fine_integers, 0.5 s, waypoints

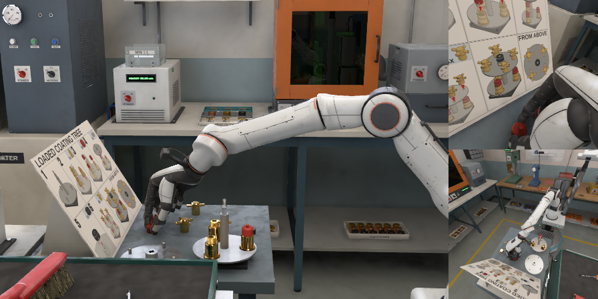R 845 -203 22, 31 21 -93, 55 -84 0, 10, tips 22 43 177, 22 88 179, 9 62 105, -14 57 93, -31 55 85. Base. Camera 567 1136 588, 6 -96 -26, -100 -6 0
84475,-20325,2248,-28528,-8536,-5590,1032,2163,4319,17742,2179,8799,17885,910,6162,10514,-1378,5682,9347,-3059,5518,8478,0,0,0

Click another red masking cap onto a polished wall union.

84486,-20323,3161,-28504,-8591,-5571,0,2344,6292,17065,2495,6858,17209,920,6137,9675,-1371,5718,8631,-2905,5709,7813,12,-15,-1
